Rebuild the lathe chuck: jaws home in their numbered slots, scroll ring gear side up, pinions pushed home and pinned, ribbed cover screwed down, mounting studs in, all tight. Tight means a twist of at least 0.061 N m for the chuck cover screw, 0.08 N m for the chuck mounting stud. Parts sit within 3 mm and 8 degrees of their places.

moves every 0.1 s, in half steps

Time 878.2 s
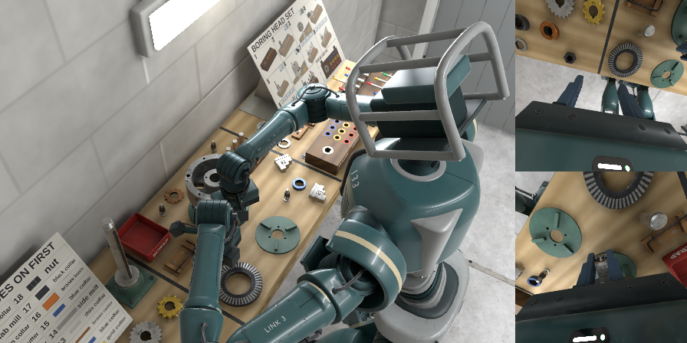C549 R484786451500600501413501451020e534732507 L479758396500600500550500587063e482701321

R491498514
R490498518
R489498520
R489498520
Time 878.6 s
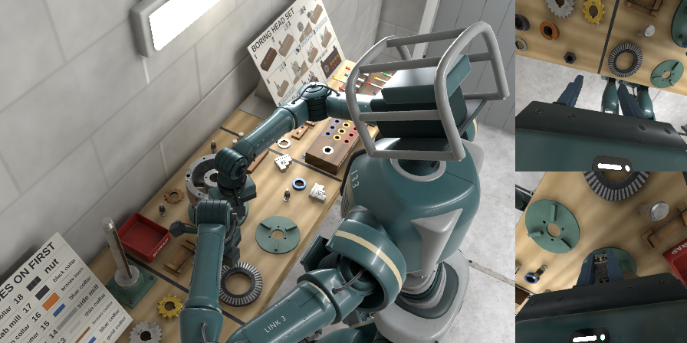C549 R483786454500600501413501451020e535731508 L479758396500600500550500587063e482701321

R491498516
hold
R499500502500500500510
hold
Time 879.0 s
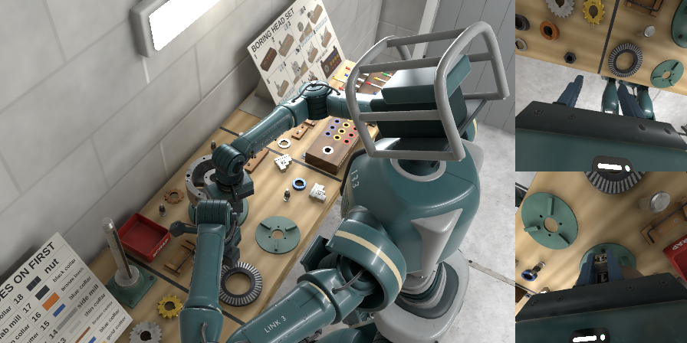C549 R481786457500600501413500451024e535731509 L479758396500600500549500587063e482701321

hold
hold
R500500500502500501500
R504500493505500504500
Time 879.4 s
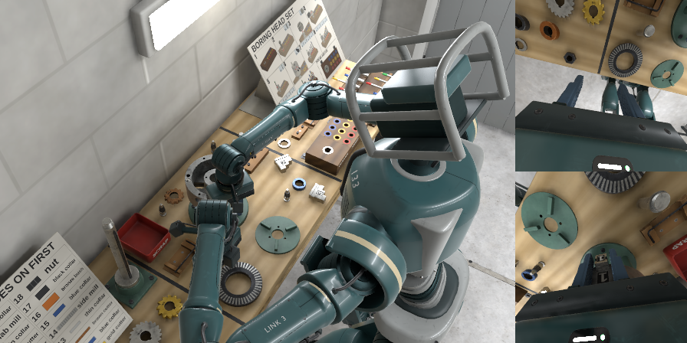C549 R481786457500600502413501451030e535731509 L479758396500600500549500587063e482701321

R508498484510500508500
R511498480513500506500
R509498484511500506500
R505500491505500504500
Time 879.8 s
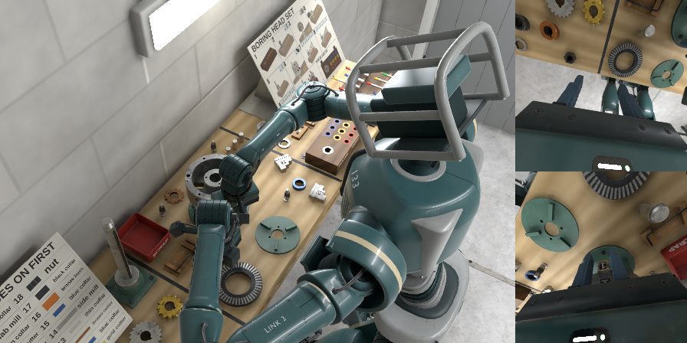C549 R483785453495599510413500452030e533730507 L479759396500600500549500587063e482701321

hold
hold
R501500498500500500470
hold
hold
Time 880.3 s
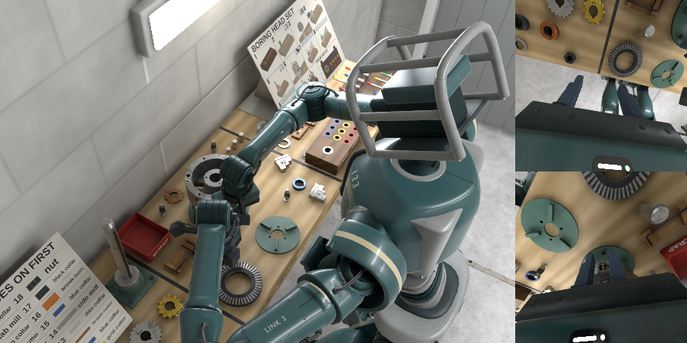C549 R483785453494599510412500452025e533730507 L479758396500600500550500587063e482701321

hold
hold
hold
R499500502
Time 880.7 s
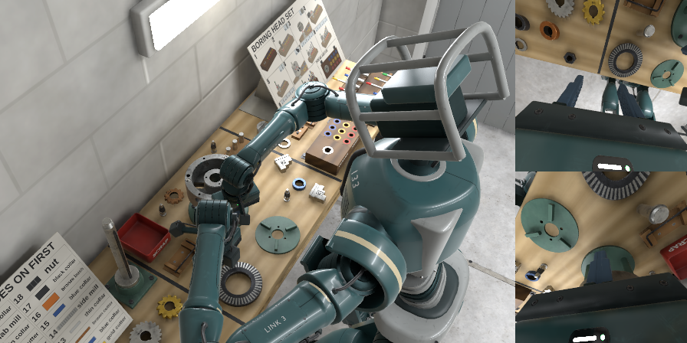C549 R483785453494599510412500452000e533730507 L479758396500600500550500587063e482701321

R496500507
R494500513
R491500516
R490500518
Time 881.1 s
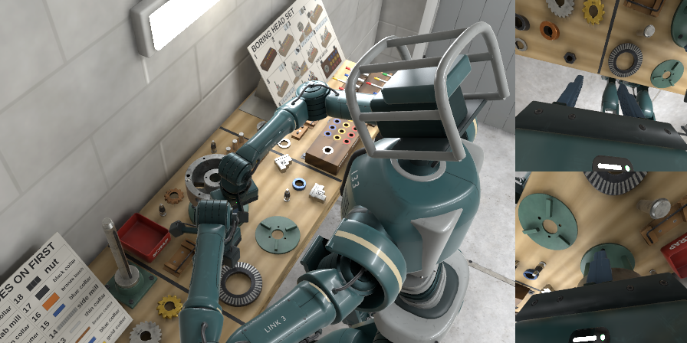C549 R482785455495599510413500452000e534730507 L479758396500600500550500587063e482701321

R491500516
R492500512
R496500507
hold
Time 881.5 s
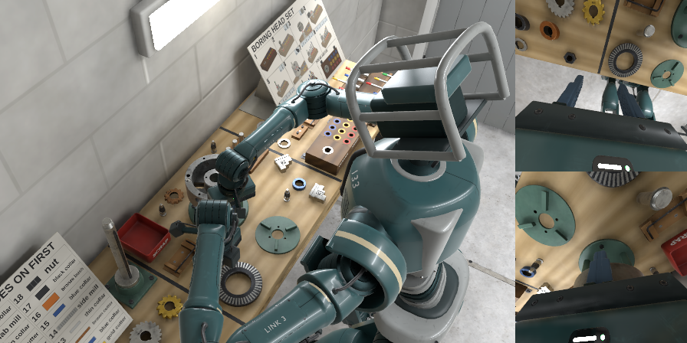C549 R481785457495599509413500451000e534729508 L479758396500600500549500587063e482701321

hold
R500482500
R503462497
R505446491
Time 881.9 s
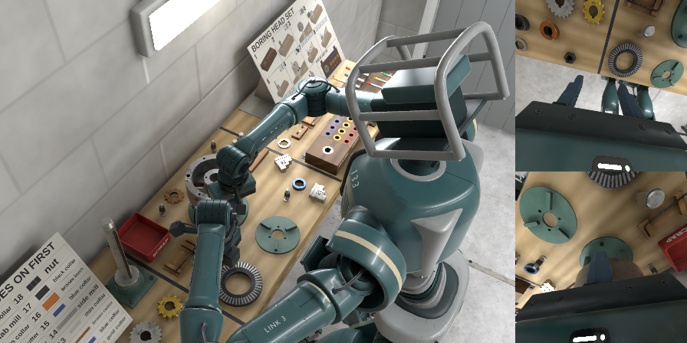C549 R481780457494599510412500452000e534728509 L479758396500600500550500587063e482701321

R508442488501498498540
R513442492501494498540
R523452501499486497540
R535474522496470492540
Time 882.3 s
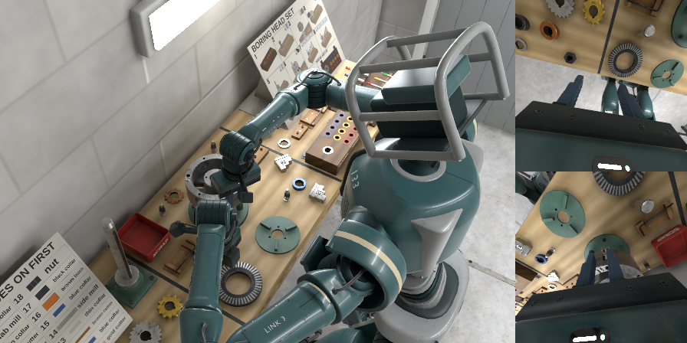C549 R485769456495600508417501444026e533722510 L479758396500600500550500587063e482701321

R547500543495456490540
R558522566493440489534
R563536582491428489500
R559544594492428491500
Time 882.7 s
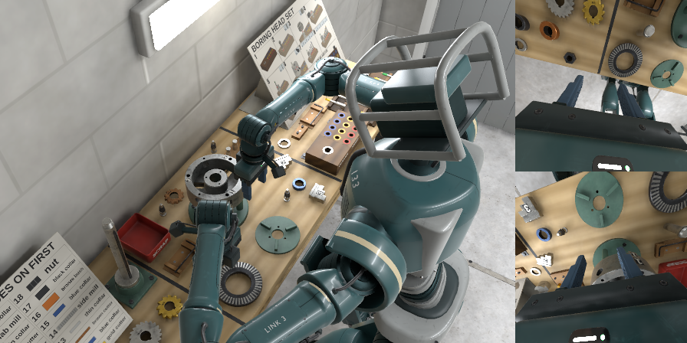C549 R496773469500600503446503416057e545724524 L479758396500600500549500587063e482701321

R551548601496428494500
R543548605497430497500
R537548605496434501500
R532548606497438501500
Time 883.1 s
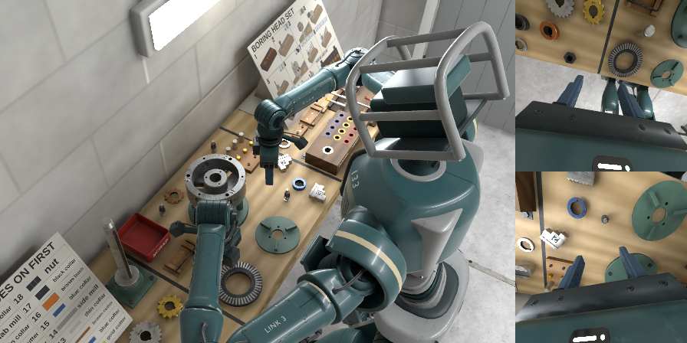C549 R507785494502600499501499400064e565727538 L479758396500600500549500587063e482701321

R530548605499438502500e579494535
R525542595501446503500
R520534580501454504500
R513526557501466503500
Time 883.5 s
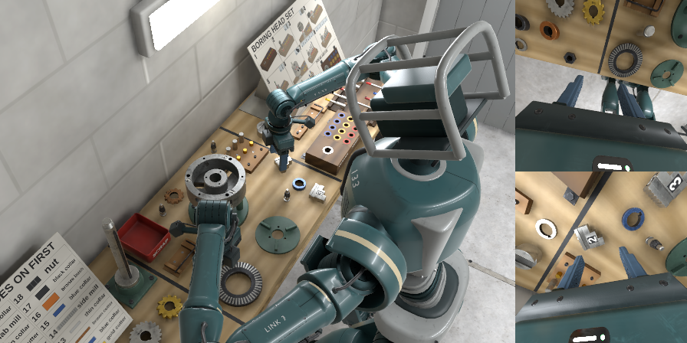C549 R513793514500600500538500408064e580726543 L479758396500600500550500587063e482701321

R509518537502478501500
R504508518500490500500
hold
hold
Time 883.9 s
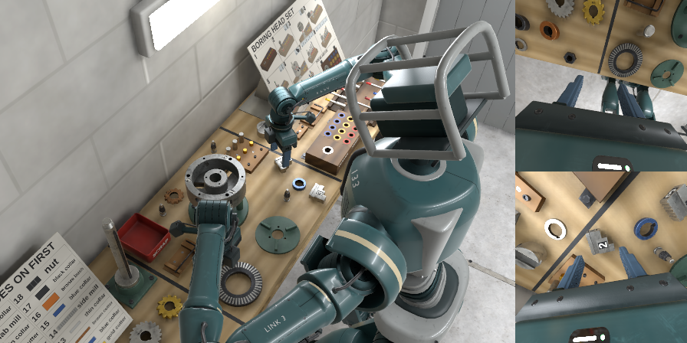C549 R514795517500600500544500410064e583726544 L479758396500600500550500587063e482701321

hold
hold
hold
R501500498
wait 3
R501512498500498500500
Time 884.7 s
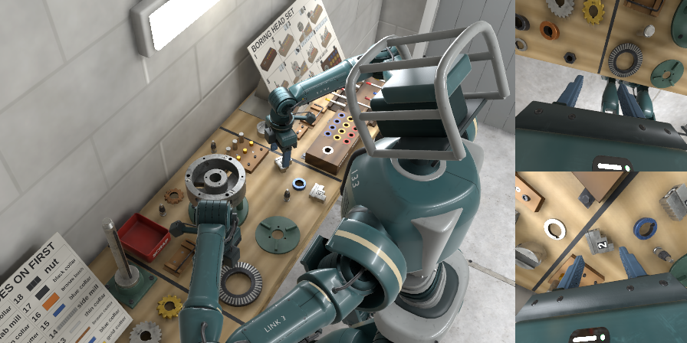C549 R514795517500600500544500410064e583726544 L479758396500600500550500587063e482701321

R503526497
R503534499500498500500
R503534499
R500530500
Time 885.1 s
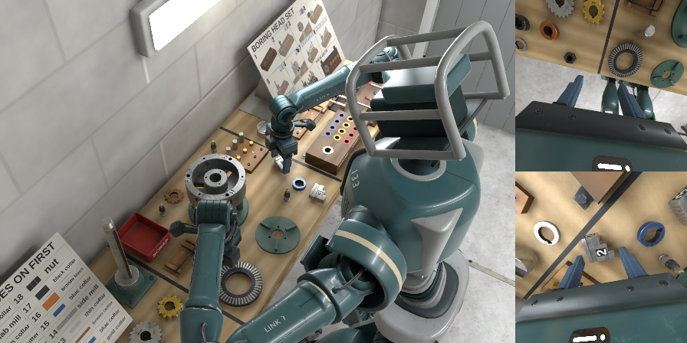C549 R514802516500600500546500411064e582729543 L479758396500600500550500587063e482701321

R498522499
R500514500
hold
R500500500
R500500500500500500460
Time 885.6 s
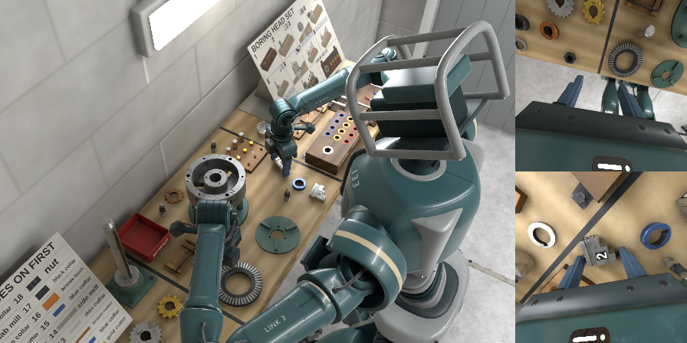C549 R514805516500600500546500411064e582730543 L479758396500600500550500587063e482701321

R500500500500500500460
R500500500500500500460
R500498500500500500460
R500498500500500500460
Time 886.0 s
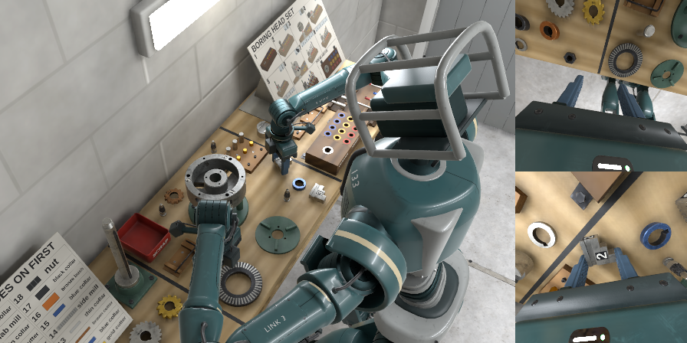C549 R514805516500600500546500411047e582730543 L479758396500600500549500587063e482701321

R500498500500500500490
R500498500500500500490
R500498500500500500490
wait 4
R500482500 L503496511504486495479
R499462497502498501500 L506490527506470487500
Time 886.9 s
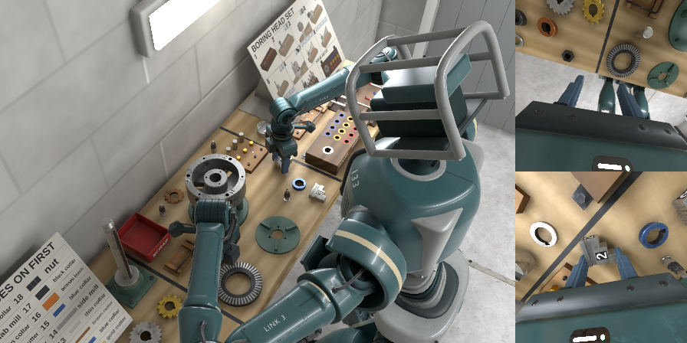C549 R514802517500600500546500411047e582730543 L479758398503600502543497590057e481701322

R497444489501492504500 L508484547507452479500
R494434475500482506500 L508480564508436471500
R487430451502464513500 L509476575506424464500
R482430429503448518500 L510474577501420458500
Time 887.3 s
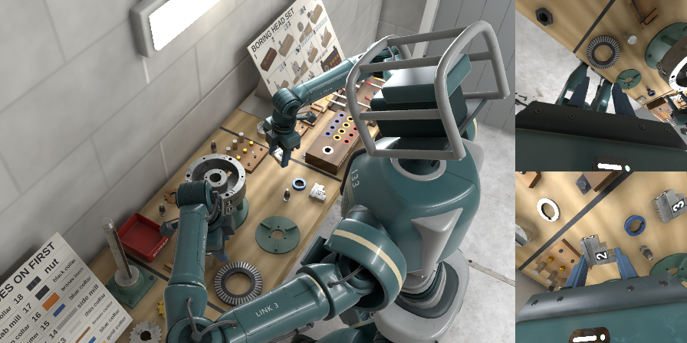C549 R512788508492600500563505422047e583725544 L481753412523597512492490599042e476698330

R479430417506440521500 L512474578496420454500e475486544
R479428413509438524500 L511472580493420451500e478484547
R479428411513438525500e457470490 L511472580487424449500
R478428408515436526500 L511472580482426446500
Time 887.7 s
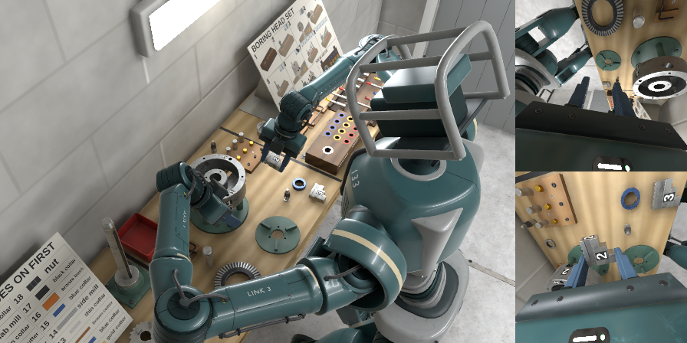C549 R507772489474597500589524461047e575720543 L484747430546585525437512577042e471694341

R477428410517438525500 L509474579477430444500
R477426410520438523500 L511474582473434441500
R479428411523440525500 L511474580470438439500
R479430413525444525500 L511474575467444441500
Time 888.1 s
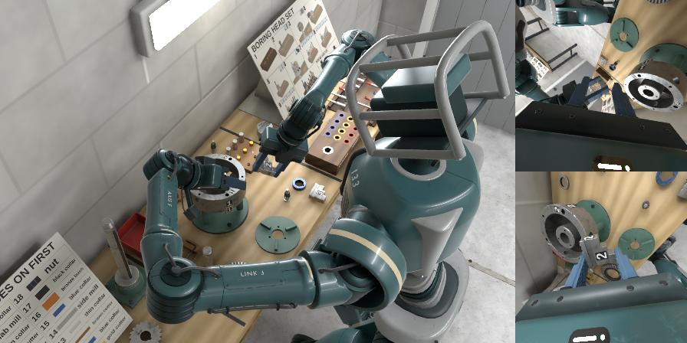C549 R502757469456590500590543510047e562713538 L486741447566566536425557532042e466695354

R482436422524452523500 L509476566468454445500
R483448437522460518500 L506480557473464453500
R488462454516470514500 L505486542480474466500
R493474470510482508500 L504492527487484477500
